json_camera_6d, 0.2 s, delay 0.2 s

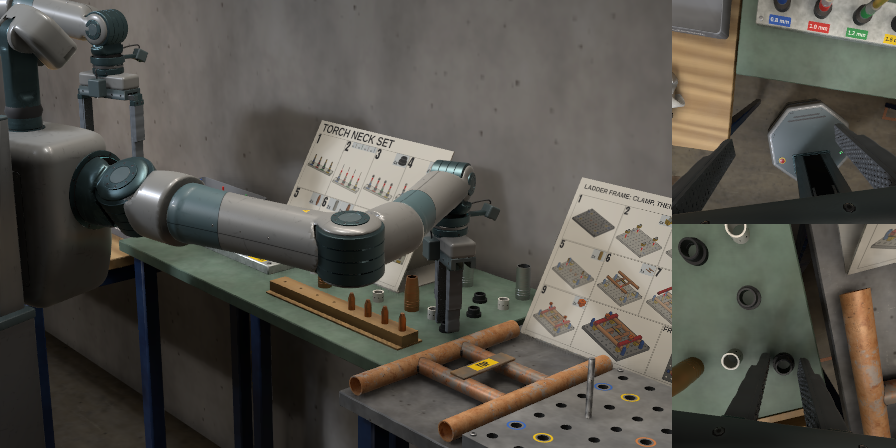R 201 174 1980, 0 96 28, 29 27 -92, 36. L -467 -151 2306, 0 96 29, 83 16 -53, 128. Base. Camera 757, -1 -96 -29
{"right": {"position": [0.201, 0.174, 1.980], "rotation": [0.958, -0.085, 0.274, 0.287, 0.270, -0.919], "gripper": 0.036}, "left": {"position": [-0.467, -0.151, 2.306], "rotation": [0.551, -0.241, 0.799, 0.835, 0.155, -0.529], "gripper": 0.128}, "base": [0.000, 0.000, 0.000]}

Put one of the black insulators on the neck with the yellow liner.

{"right": {"position": [0.200, 0.174, 1.980], "rotation": [0.960, -0.084, 0.266, 0.279, 0.279, -0.919], "gripper": 0.017}, "left": {"position": [-0.467, -0.151, 2.306], "rotation": [0.551, -0.242, 0.799, 0.835, 0.155, -0.529], "gripper": 0.128}, "base": [0.000, 0.000, 0.000]}
